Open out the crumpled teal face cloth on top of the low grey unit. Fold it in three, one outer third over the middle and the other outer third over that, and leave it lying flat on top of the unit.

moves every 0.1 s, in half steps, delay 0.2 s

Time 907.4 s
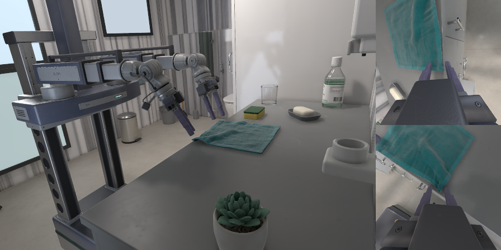C520 R500575443548587488518477404033e448520462 L526575482529588463423545546035e488520521

R504500501450416513500 L500496500501498496500
R502498501457430511500 L500496500499498498500
R501498502468446511500 L500496500499498498500
R501498502481468507500 L500498500
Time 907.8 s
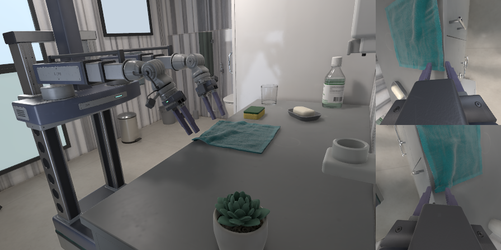C520 R501575443547587486563456437036e449520463 L526575482532588463424546545035e486520520

hold
hold
hold
R502506499504500507500 L501506502505498505500
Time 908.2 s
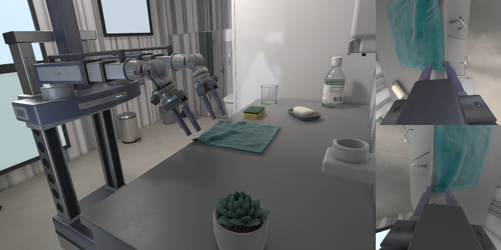C520 R501575443546587485573453450036e450520464 L526575482532587464424547545035e486520520

R504514501506498515500 L503514503513496511500
R509520502508498523500 L505522503519496518500
R509524504510498530500 L503524505522496521500
R505522503511498532500 L501522504525498522500
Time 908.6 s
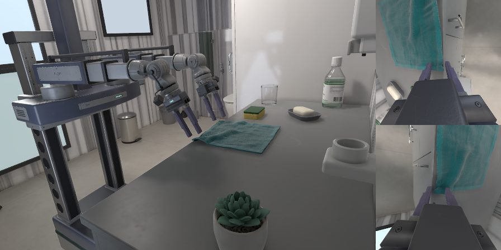C520 R502579443535593490579465449036e456520461 L527579483525593474419535547035e491520515

R500518500511498532500 L501518502525500524500
R498512501511500532500 L498512501525500524500
R498508501509500533500 L498508501523500523500
R499502502507500527500 L498502501520500520500
